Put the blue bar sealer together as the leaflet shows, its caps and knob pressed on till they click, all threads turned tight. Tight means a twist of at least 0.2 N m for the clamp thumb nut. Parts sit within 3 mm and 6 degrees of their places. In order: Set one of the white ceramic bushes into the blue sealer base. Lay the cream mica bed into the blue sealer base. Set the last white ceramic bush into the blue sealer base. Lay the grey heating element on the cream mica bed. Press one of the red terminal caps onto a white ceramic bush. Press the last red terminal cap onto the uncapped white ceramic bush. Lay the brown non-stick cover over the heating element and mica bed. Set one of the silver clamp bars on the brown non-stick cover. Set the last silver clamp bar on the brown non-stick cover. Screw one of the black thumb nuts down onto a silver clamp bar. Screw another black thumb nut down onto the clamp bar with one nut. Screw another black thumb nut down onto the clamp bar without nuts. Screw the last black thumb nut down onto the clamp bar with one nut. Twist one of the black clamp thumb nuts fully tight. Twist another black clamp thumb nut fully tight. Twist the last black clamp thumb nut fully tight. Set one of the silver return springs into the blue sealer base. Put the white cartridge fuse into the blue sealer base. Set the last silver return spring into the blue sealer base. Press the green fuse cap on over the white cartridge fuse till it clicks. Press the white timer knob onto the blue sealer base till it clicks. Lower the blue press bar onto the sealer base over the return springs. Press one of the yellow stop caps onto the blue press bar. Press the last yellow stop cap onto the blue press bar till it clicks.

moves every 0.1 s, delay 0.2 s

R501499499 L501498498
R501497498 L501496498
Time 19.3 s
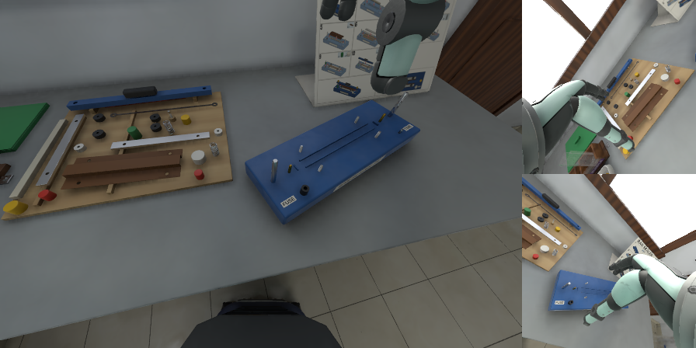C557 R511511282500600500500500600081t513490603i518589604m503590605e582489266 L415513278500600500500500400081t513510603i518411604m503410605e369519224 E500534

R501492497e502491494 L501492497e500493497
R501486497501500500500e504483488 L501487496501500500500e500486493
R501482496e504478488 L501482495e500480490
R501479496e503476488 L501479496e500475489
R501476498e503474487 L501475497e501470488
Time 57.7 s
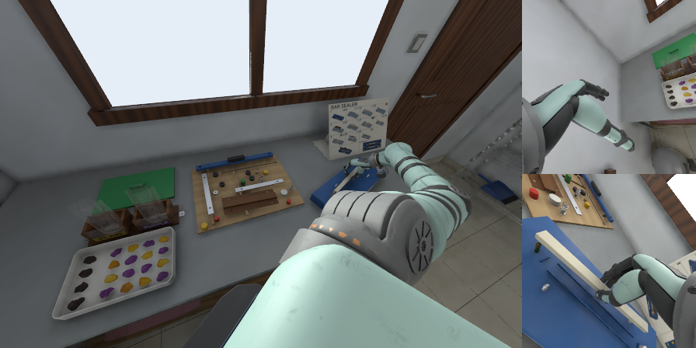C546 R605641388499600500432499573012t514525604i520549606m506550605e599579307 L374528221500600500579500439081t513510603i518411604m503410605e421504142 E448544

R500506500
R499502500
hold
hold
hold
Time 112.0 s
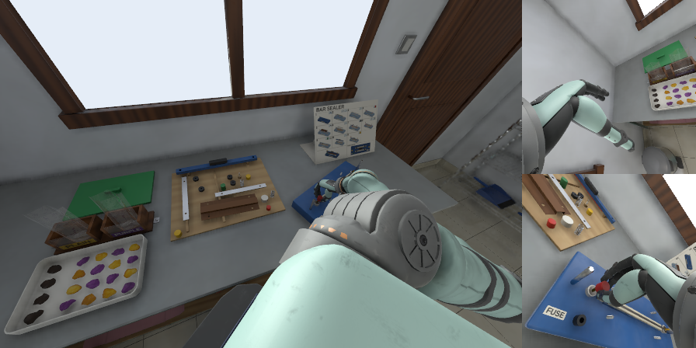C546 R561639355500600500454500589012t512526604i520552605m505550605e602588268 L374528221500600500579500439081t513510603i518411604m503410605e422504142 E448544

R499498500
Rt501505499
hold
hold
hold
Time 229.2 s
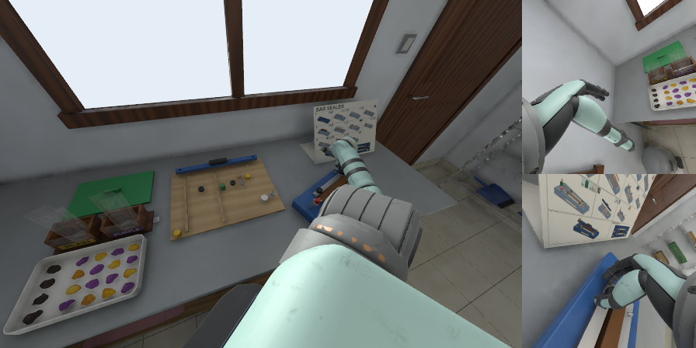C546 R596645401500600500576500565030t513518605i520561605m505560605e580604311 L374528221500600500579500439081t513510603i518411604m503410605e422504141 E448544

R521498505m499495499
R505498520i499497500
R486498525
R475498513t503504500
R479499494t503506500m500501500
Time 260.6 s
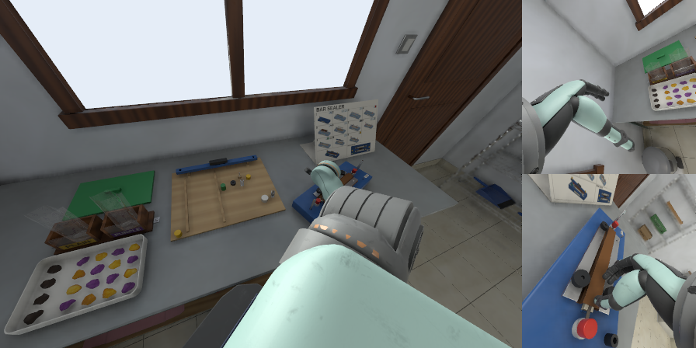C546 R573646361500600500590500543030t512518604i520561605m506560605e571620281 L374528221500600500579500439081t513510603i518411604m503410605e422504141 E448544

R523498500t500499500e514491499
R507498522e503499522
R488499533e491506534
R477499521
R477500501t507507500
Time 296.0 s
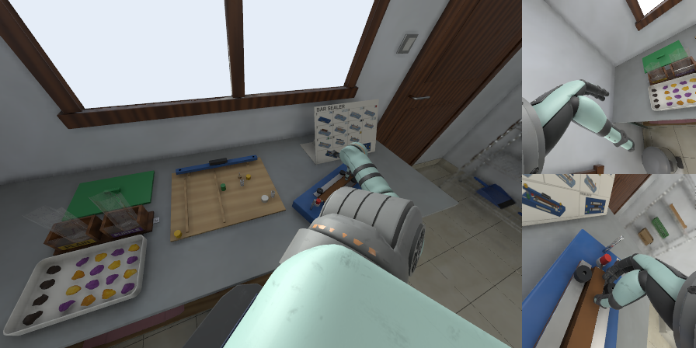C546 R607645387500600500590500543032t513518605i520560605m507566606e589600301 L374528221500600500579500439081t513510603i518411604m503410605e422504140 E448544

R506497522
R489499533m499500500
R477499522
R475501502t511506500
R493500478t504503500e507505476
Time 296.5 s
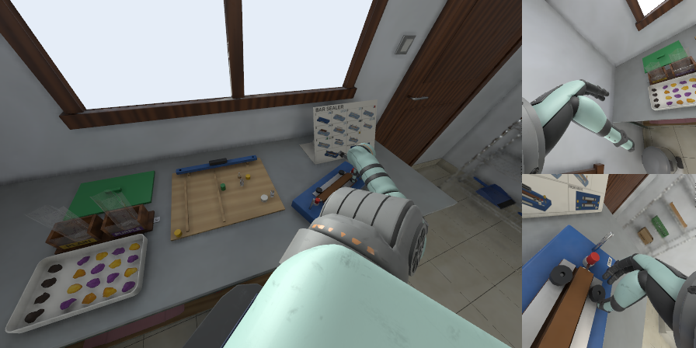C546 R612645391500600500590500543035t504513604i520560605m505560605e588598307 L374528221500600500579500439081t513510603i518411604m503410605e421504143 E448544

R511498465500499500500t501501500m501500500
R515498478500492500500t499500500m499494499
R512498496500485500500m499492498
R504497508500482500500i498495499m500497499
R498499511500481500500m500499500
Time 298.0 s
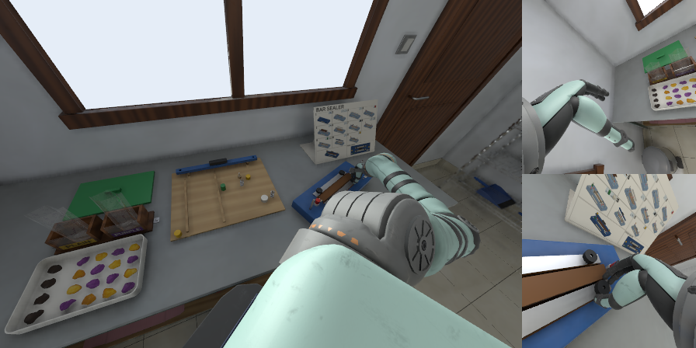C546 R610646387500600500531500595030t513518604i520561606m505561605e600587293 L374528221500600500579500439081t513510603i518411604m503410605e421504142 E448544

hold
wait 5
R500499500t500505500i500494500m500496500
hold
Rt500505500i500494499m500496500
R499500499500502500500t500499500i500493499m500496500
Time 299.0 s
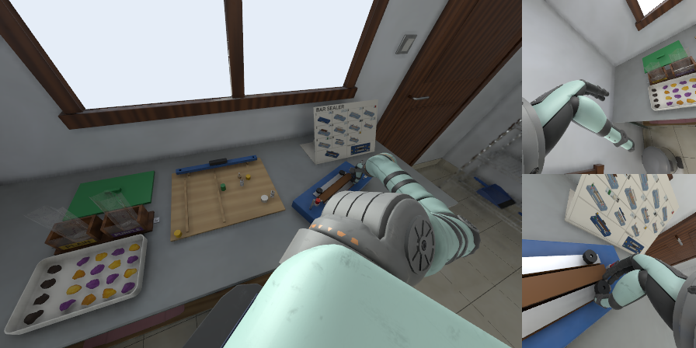C546 R610646387500600500531500595029t513519604i520560606m505560605e600587293 L374528221500600500579500439081t513510603i518411604m503410605e422504142 E448544

R499500500500511500500t500499500i500498500m500496501
R499499500499521500500t500501500i500499500m501500500
R500499499500524500500t501512497i499496498m500497498
R500500499500522500500t502522493i499492497m500493496
R499499500500517500500t503527490i498488496m499489495
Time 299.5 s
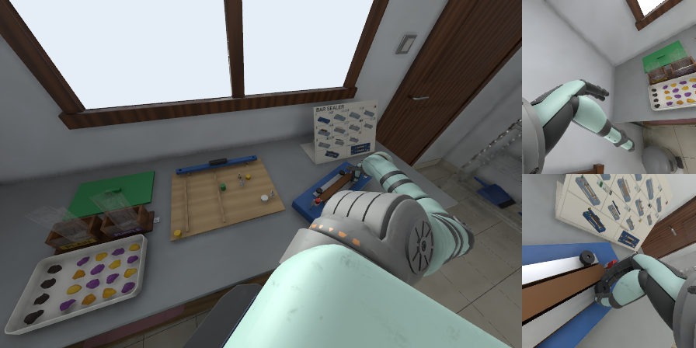C546 R610646388500600500546500589023t512520605i520555606m505556606e599589294 L374528221500600500579500439081t513510603i518411604m503410605e422504142 E448544

R500498500500513500500t504523492i498490497m499491497
R500498500500511500500t507524491i498489496m499490496
R500498500500509499500
R501498500500509499500t509524491
R501498499500509500500t510524491m500489496
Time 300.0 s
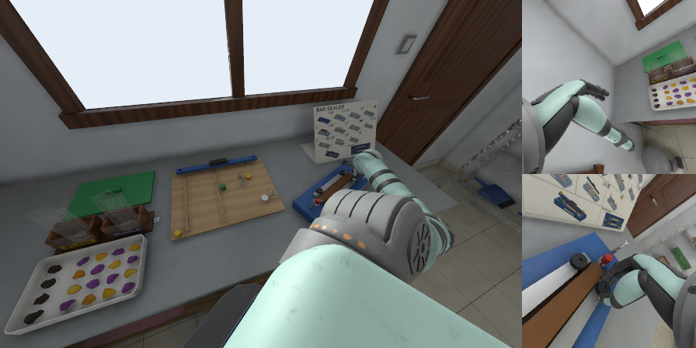C546 R610646387500600500571500571018t508524604i520554605m505555605e595594296 L374528221500600500579500439081t513510603i518411604m503410605e422504142 E448544

R500498499500509500500
R500498500500510500500
R501498499500510500500t511525491m499488495
R501498499499509500500
R501499499499509500500
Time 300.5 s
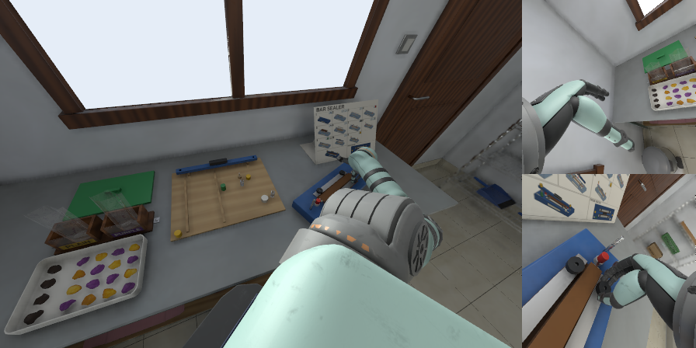C546 R610646387500600500582500557018t510524604i520553604m506556605e593597299 L374528221500600500579500439081t513510603i518411604m503410605e422504141 E448544

R501498498500510500500
R501498498500510500500
R501499498500509500500
Rt510524490i498491497m499487494
R501498498500502500500
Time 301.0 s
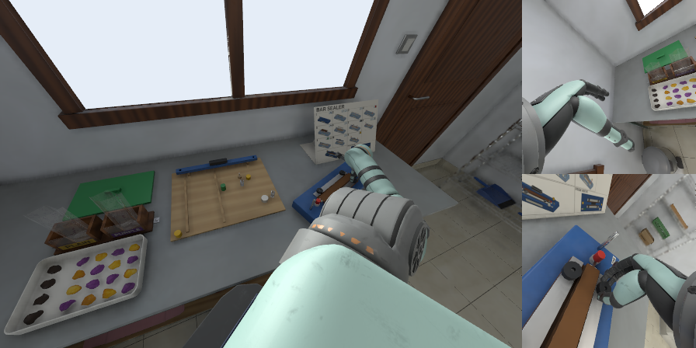C546 R610646387500600500590500543017t510524604i520552604m505556605e589599302 L374528221500600500579500439081t513510603i518411604m503410605e422504141 E448544

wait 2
Rt506512497i499495499m500493498
Rt499500500i499500500m500499500
Rt500499500i500501500m500501500
Rt500499500i500502500m500502500
Rt501499500i500502500m500502500
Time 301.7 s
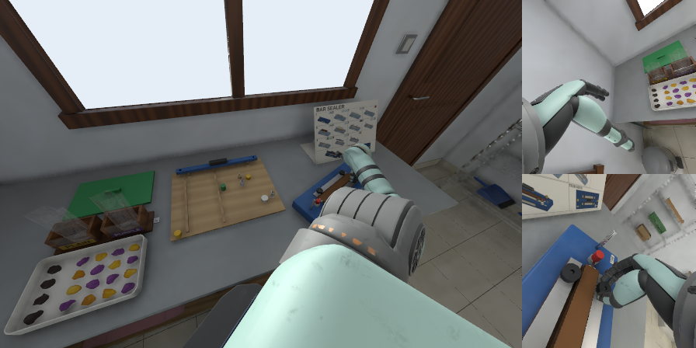C546 R610646387500600500592500539018t510524604i521552605m506557605e589600303 L374528221500600500579500439081t513510603i518411604m503410605e422504141 E448544

Rt501498500i500503500m500503500
Rt501494500i500507500m500505500
R500499499t502494500i499508500m500503500
Rt502496500
Ri499502500
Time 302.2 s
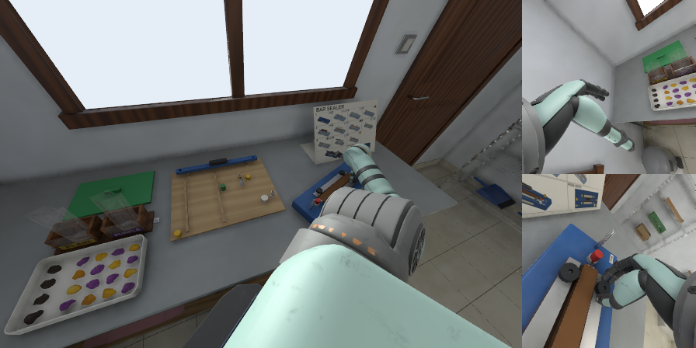C546 R610646387500600500592500538026t511520604i521557605m506560605e588600303 L374528221500600500579500439081t513510603i518411604m503410605e422504142 E448544

Rt501500500
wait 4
R500497499
R499494499
R499489499e504495500
R493482497500498500500
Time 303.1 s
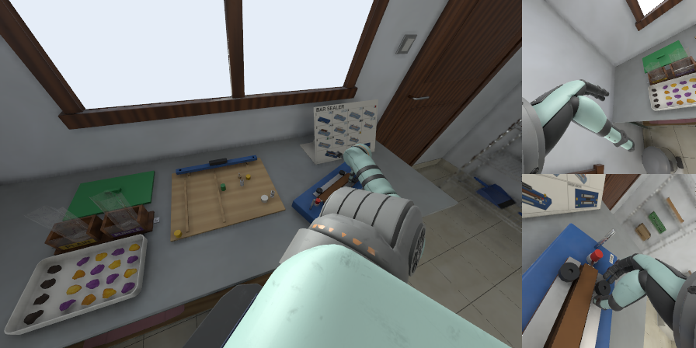C546 R610646387500600500592500538033t513516604i520562605m506562605e588600303 L374528221500600500579500439081t513510603i518411604m503410605e422504142 E448544

R482476493500494500500
R469479488500490500500
R458490483500486500500
R452497481500484500500
R450499480499483500500e501506482
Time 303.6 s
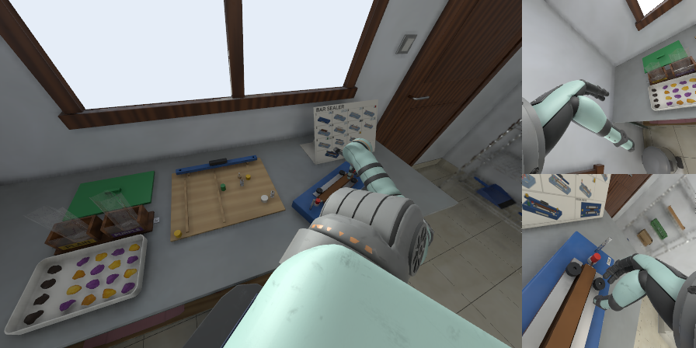C546 R603637384500600500589500546033t513516604i520562605m506562605e590599299 L374528221500600500579500439081t513510603i518411604m503410605e422504142 E448544

R450500480499483501500e501504485
R450501481500483501500e499505487
R456507483500485501500
R467516487499489501500
R480519492499493501500
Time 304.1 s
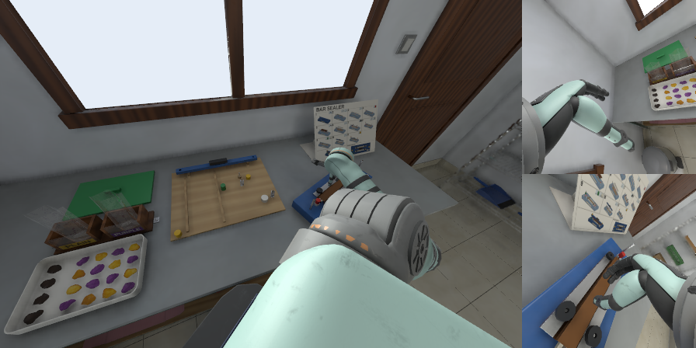C546 R576637374501600501570499572033t513516604i520562605m506562605e591603289 L374528221500600500579500439081t513510603i518411604m503410605e422504142 E448544

R491515497
R498509499
R500503500500500500500
R501500500
hold
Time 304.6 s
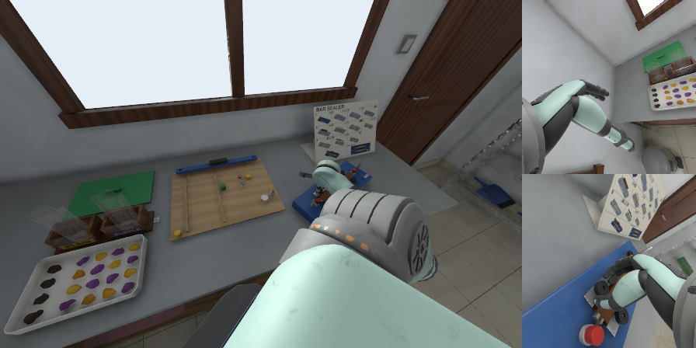C546 R566645370500600500561500579033t513516604i520562605m506562605e589606286 L374528221500600500579500439081t513510603i518411604m503410605e422504142 E448544

hold
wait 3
R500500500
hold
R500499499
hold
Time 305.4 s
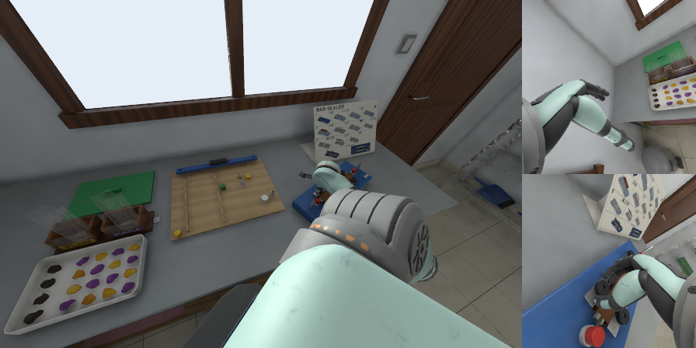C546 R566646370500600500561500579033t513516604i520562605m506562605e589606286 L374528221500600500579500439081t513510603i518411604m503410605e422504142 E448544

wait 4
Rt500505500i500497500m500495500
R500499501
Ri500497500m500495500
R500498500500501500500t500504500i500497500m500495500
R500498500500509500500t500504500i500497500m500495500
R500499500500518500500t500499500i500497501m500495500
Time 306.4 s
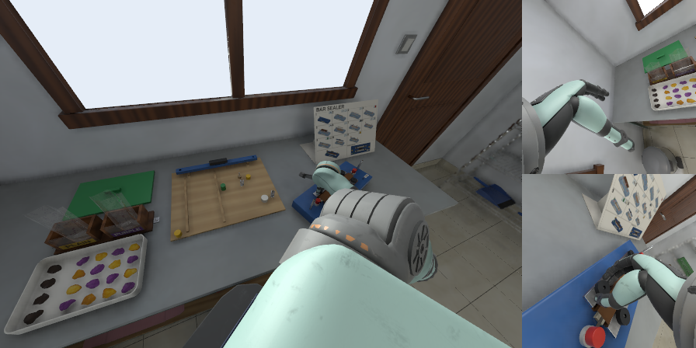C546 R566646370500600500561500579026t513520604i520559605m506558605e589606286 L374528221500600500579500439081t513510603i518411604m503410605e422504142 E448544

R500499500500520500500i500497501m500500499e477519508
R499499500500519500500i500496500m500500499
R499499499500517500500i500494500
R500499499500514499500t501505499i500497499m500497499
R500499499500513499500t501516496i499492497m499491497
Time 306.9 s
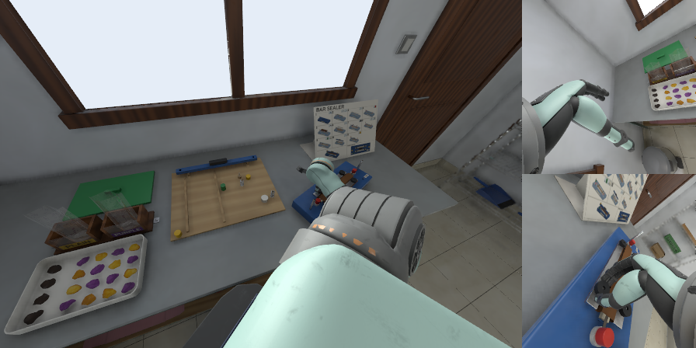C546 R566646370499600500581501559024t512520604i520556606m506556605e579614289 L374528221500600500579500439081t513510603i518411604m503410605e422504142 E448544

R500499499500512500500t503526491i498487495m499487495
R500498499500511500500t503528489i497485494m499486494e483509507
R500498499500511500500t505528489
R500498500500511499500m499486494
R500498499500510499500
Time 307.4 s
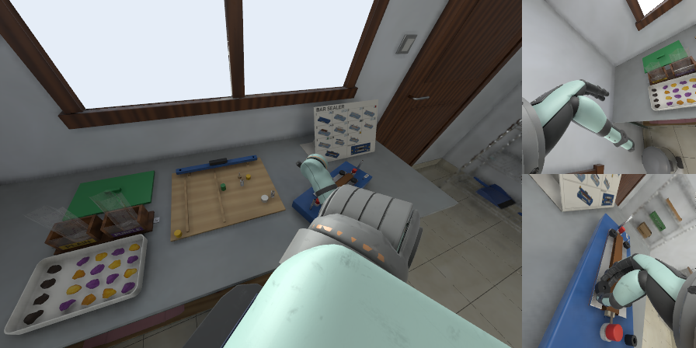C546 R566646370499600500593501537018t511523604i520553605m505554605e568620292 L374528221500600500579500439081t513510603i518411604m503410605e422504142 E448544

R501498499500509500500t508527489i498486495
R501498499500509500500
R500498498500509500500t511527489
R500498498500509500500
R501498498500506500500
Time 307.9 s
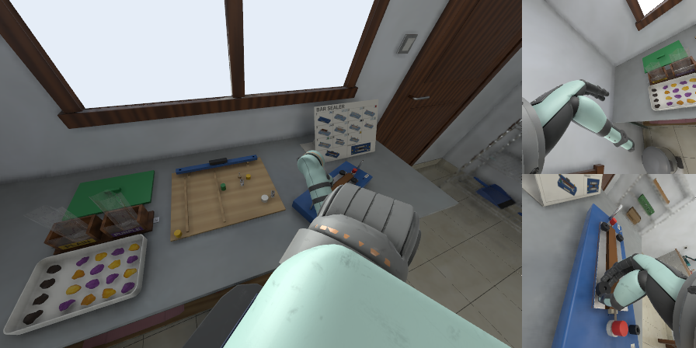C546 R567646370500600500598500519017t507523603i520552605m505554605e558624295 L374528221500600500579500439081t513510603i518411604m503410605e422504141 E448544

hold
hold
R500498499500505500500t513527489m499485493
R500498499500510500500
R500498498500512500500e472504509
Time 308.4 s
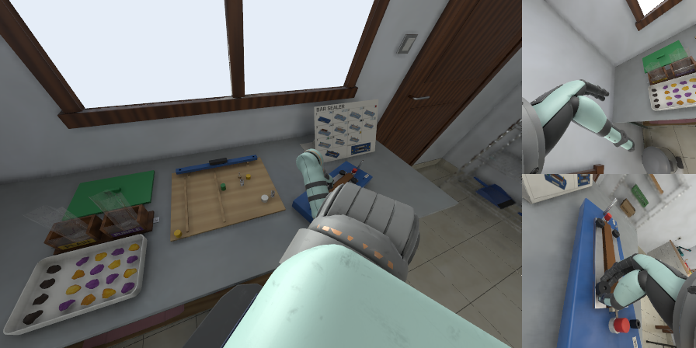C546 R567646370500600500599500512017t507523603i520552605m505554605e554625297 L374528221500600500579500439081t513510603i518411604m503410605e422504141 E448544

R500498498500512500500
Re482501506
hold
R500498497500501500500
hold
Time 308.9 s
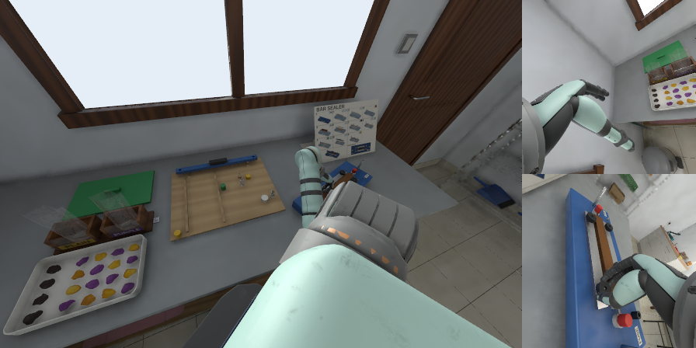C546 R567646370500600500600500495017t513524604i520552605m504554605e543626300 L374528221500600500579500439081t513510603i518411604m503410605e422504141 E448544

R500498498500502500500
R500498498500506500500
R500498497501510500500e481500507
R500498497500511500500
R500498497500511500500
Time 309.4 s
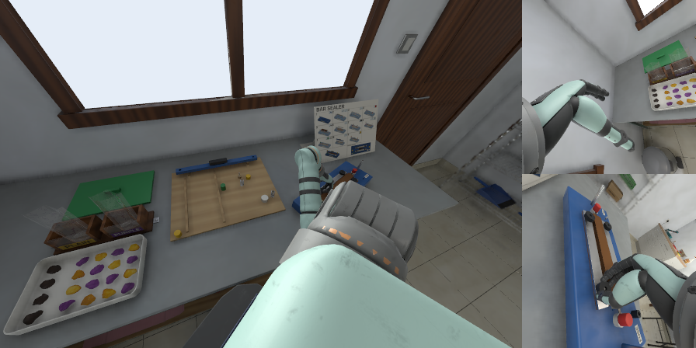C546 R566646370500600500600500491017t513524604i520551605m504554605e541626302 L374528221500600500579500439081t513510603i518411604m503410605e422504141 E448544

R500498497500507500500
hold
Rm500483492
hold
Rt506520493i498491497m500487495
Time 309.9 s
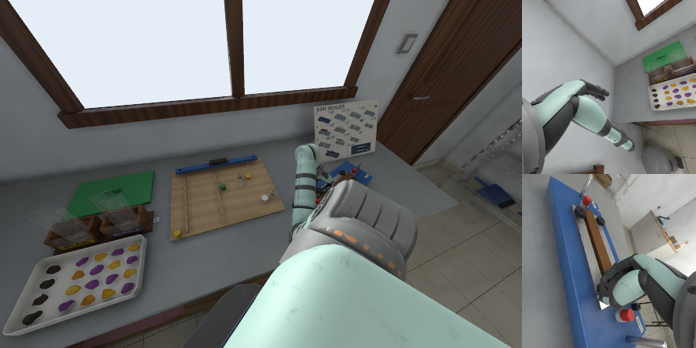C546 R567646370500600500597500478017t512524604i520551605m504555605e534626305 L374528221500600500579500439081t513510603i518411604m503410605e422504141 E448544

Rt502507498i499497499m500495498
Rt500499500i500501500m500501500
Ri500501500m500501500
Rt501498500i500502500m499502500
R500499497t501498500i500502500m499503500
Rt501495500i500506500m500506500
Rt501495500i499509500m501508500
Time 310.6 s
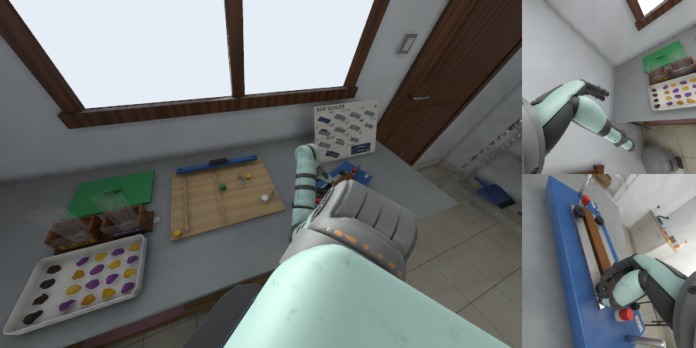C546 R567645370500600500597500477022t511521604i521554605m504557605e534626305 L374528221500600500579500439081t513510603i518411604m503410605e422504141 E448544

Ri499509500m501508501
Ri499505500m502506501
Ri500501500
hold
Ri500499500
hold
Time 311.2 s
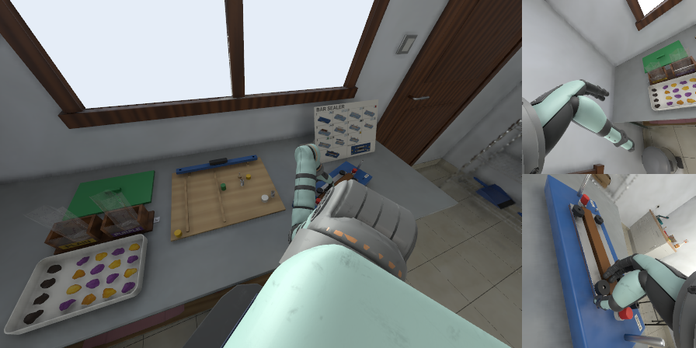C546 R567645370500600500597500477035t512516604i520563605m506565605e534626305 L374528221500600500579500439081t513510603i518411604m503410605e422504142 E448544

R501499500
Rm500501500
R501497500
R501492500
R502487501500499500500t500501501m500497500e491498505
R506487504500494500500e499498504
R511490508500488500500m500497500e515499501
R515493511500484499500
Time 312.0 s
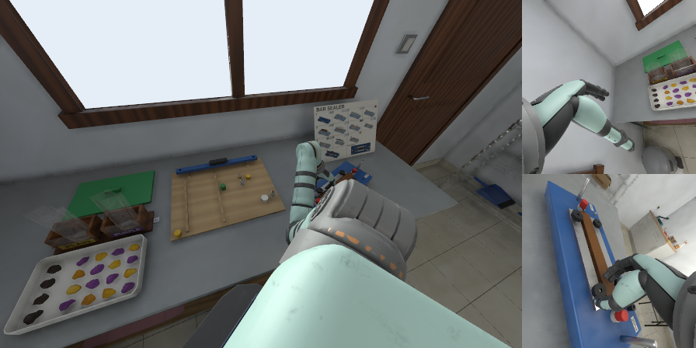C546 R567642370499600500598501479035t512516604i520562605m506565605e532625307 L374528221500600500579500439081t513510603i518411604m503410605e422504142 E448544

R517496513500483500500
R518497513501483500500
R517497513501482500500
R517497513500482501500e539491495
R517497513500483501500e540488495
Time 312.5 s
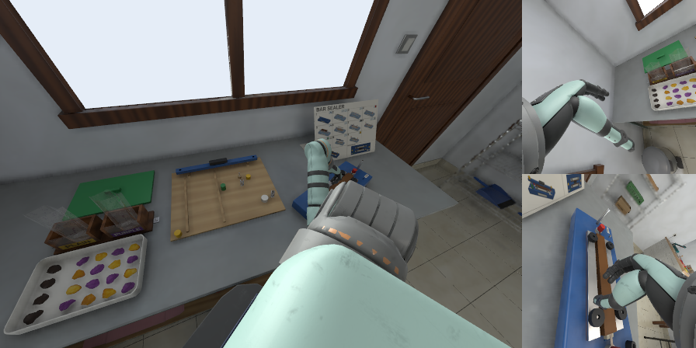C546 R575640377501600500600499509033t512517605i520562605m506563605e546624306 L374528221500600500579500439081t513510603i518411604m503410605e422504142 E448544

R517496513501483500500
R517496513501482500500
R516497513501482501500
R517497513501482501500
R517497513501482500500
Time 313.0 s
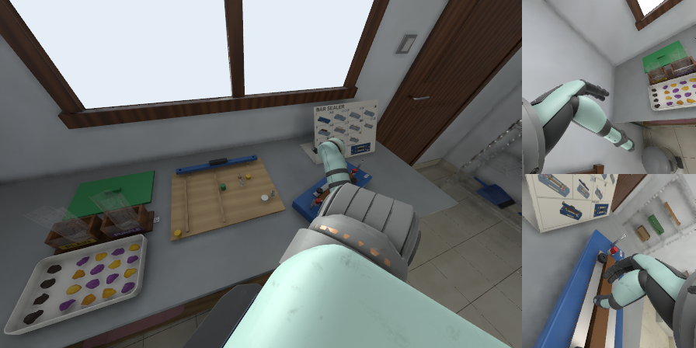C546 R584639385501600499591500542033t512517605i520562605m506563605e566617304 L374528221500600500579500439081t513510603i518411604m503410605e422504142 E448544

R517496514501482501500
R517496514500483501500
R516497513500483500500
R516497513501482500500
R516498513501483501500
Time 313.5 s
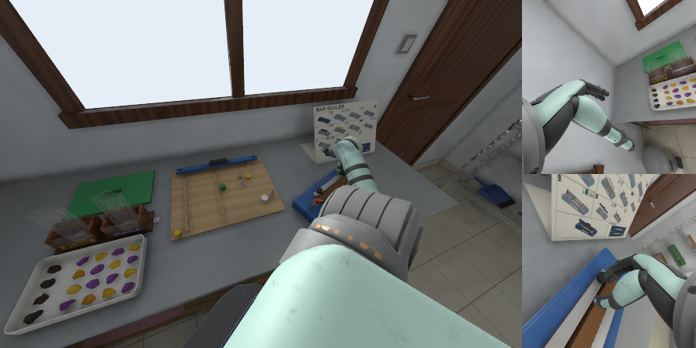C546 R593638393500600499571501570033t512517605i520562605m506563605e581607304 L374528221500600500579500439081t513510603i518411604m503410605e422504142 E448544

R513508510501486500500
R510518507501490500500
R505516504501495500500
R501510501
R499505499
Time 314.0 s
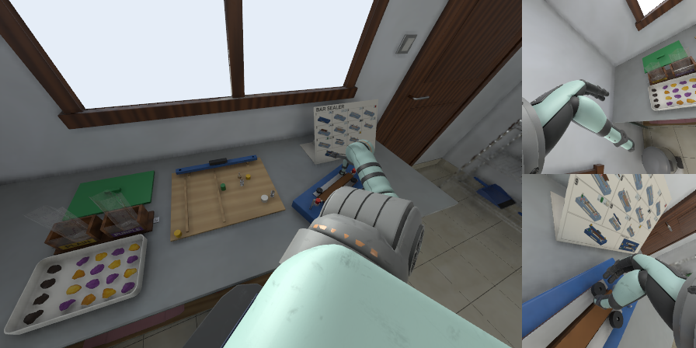C546 R600643399500600500551500586033t512517605i520562605m506563605e586601305 L374528221500600500579500439081t513510603i518411604m503410605e422504142 E448544

R499501499500500500500
R500499499
hold
hold
hold
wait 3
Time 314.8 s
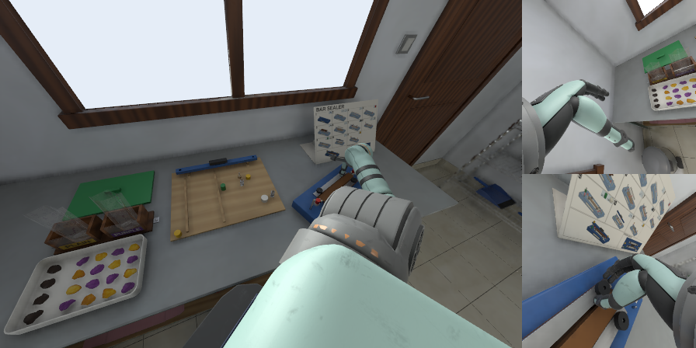C546 R601646399500600500550500586033t512517605i520562605m506563605e586602305 L374528221500600500579500439081t513510603i518411604m503410605e422504142 E448544

R499498499t500506500i500496500m500495500
hold
Ri500495500
R500498499500501500500t500505500i500495500m500495500
R500498499500510500500t500500499i500496500m500495500
R500498499500518500500i500495500
R499498500500520500500t501507498i500498499m499498499
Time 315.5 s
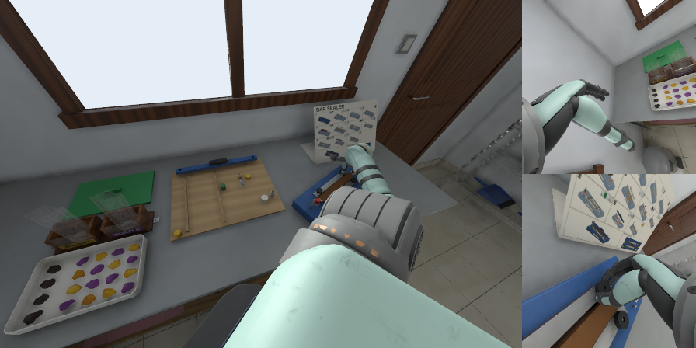C546 R600646399500600500553500585022t513522605i520557605m506557605e586602305 L374528221500600500579500439081t513510603i518411604m503410605e422504142 E448544

R499498500500519500500t502519495i499493498m499494497
R499498499500516500500t504529489i498489496m499489495
R499498499500514499500t506531488i498488496m499488495e492502508
R500498500500513499500i498487496m499487494
R501498500500512500500
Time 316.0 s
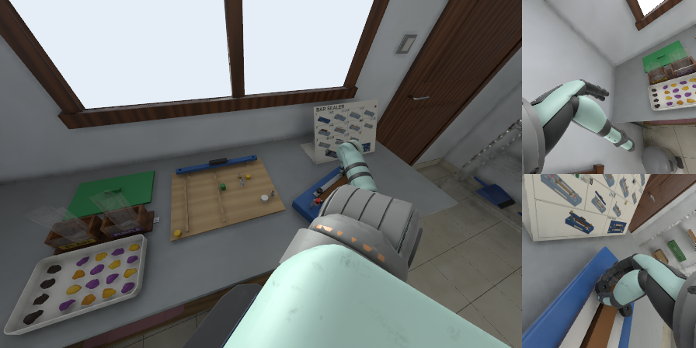C546 R600646399499600500578500562018t509525604i520555605m505555605e579606309 L374528221500600500579500439081t513510603i518411604m503410605e422504142 E448544

R501498499500511500500t510528488
R500498499500511500500t512529488
R500498499500511500500
R500498499500510500500
R501498498500510500500t515529488m500485494
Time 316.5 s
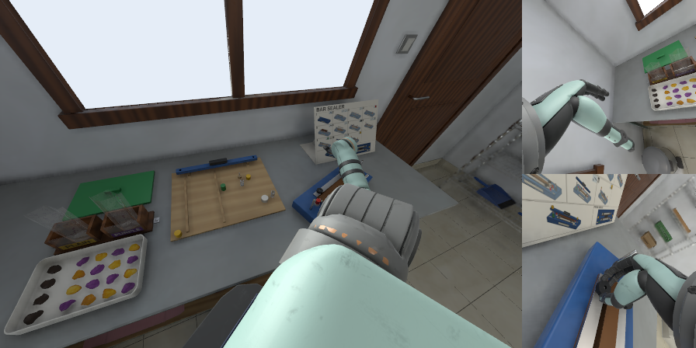C546 R600646399500600500590500544017t506525604i521553605m505556605e575607313 L374528221500600500579500439081t513510603i518411604m503410605e422504141 E448544

R501498498500510500500
R501498498500509500500
R501498497500509500500
hold
Rt513528487m497483492
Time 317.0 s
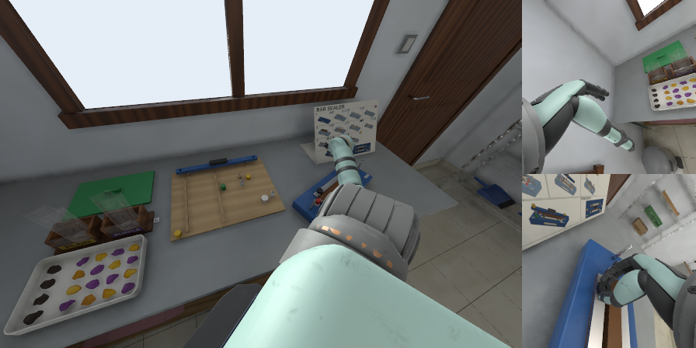C546 R600646399500600501596500527017t509525604i521552605m507557605e570608317 L374528221500600500579500439081t513510603i518411604m503410605e422504141 E448544

hold
hold
R501498497499506500500
R501498498500511500500t513528487i496488495m501484493
R501498498500512500500
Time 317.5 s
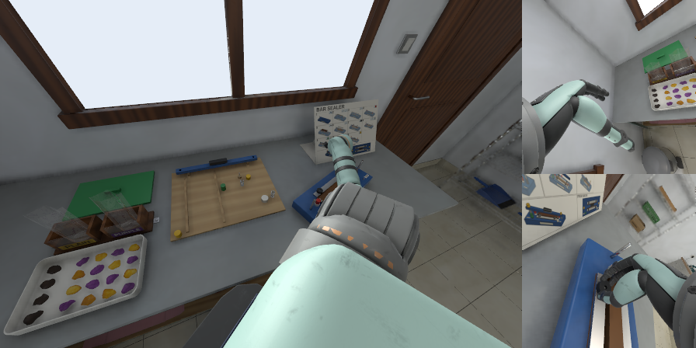C546 R600646399500600500597500524016t510526604i522553605m504556605e569608318 L374528221500600500579500439081t513510603i518411604m503410605e422504141 E448544

R501498498500511500500
R501498498500508500500
hold
hold
R501498498500506500500
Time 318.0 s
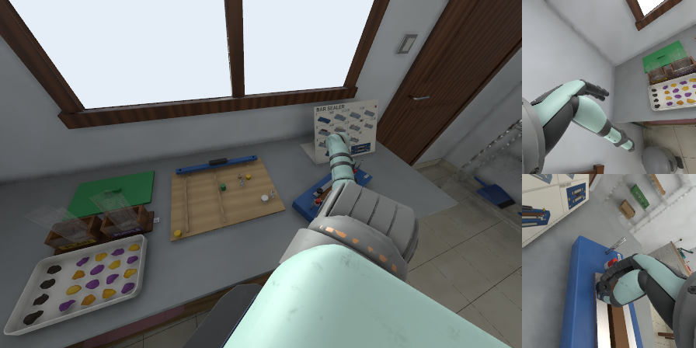C546 R600646399500600500600500507017t510526604i522553605m505557605e565607323 L374528221500600500579500439081t513510603i518411604m503410605e422504141 E448544

R501498498500510500500
R501498498500512500500t514528487i496486494
R501498498500512500500
R501498498500508500500
hold
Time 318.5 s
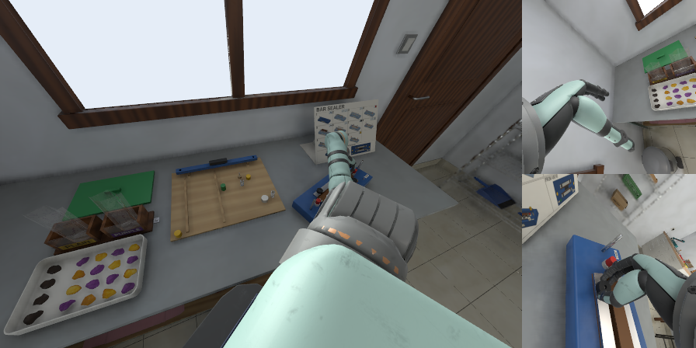C546 R600646399500600500600500494017t510526604i522553605m505557605e562606326 L374528221500600500579500439081t513510603i518411604m503410605e422504141 E448544

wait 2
Rt509515496i497493498m499491497
Rt500499500i500499500m500499500
Ri500501500m500501500
Rt501499500i500502500m500502500
Rt502499500i500503500m500503500
Rt502498500i500503500m500504500
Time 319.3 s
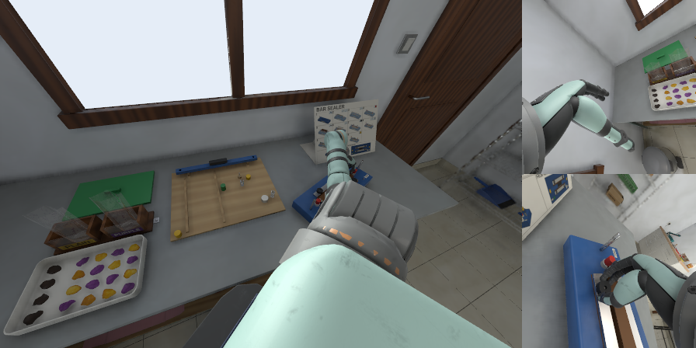C546 R600646399500600500599500490019t508524604i523553605m506558605e561604328 L374528221500600500579500439081t513510603i518411604m503410605e422504141 E448544

Rt503492500i500507500m500508500
Rt503492500i498509500m500508500
Rt502495500i497505500m500507500
Rt501499500m500505500
hold
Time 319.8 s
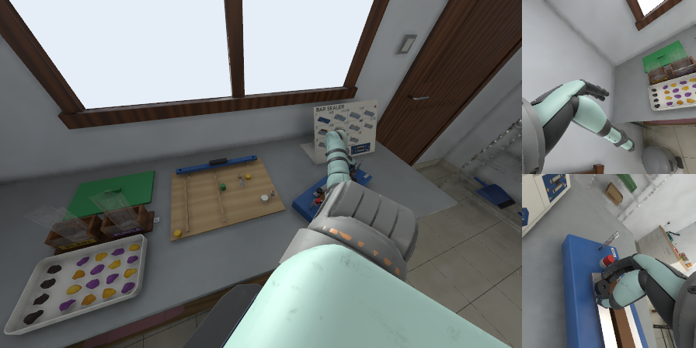C546 R600646399500600500599500489033t511517604i523561605m506564605e561605328 L374528221500600500579500439081t513510603i518411604m503410605e422504142 E448544

hold
Rm500500501
hold
Rm499499501
R500498499m499498500
R500495499
R500489499m500498500
R498481496500497500500m501497500
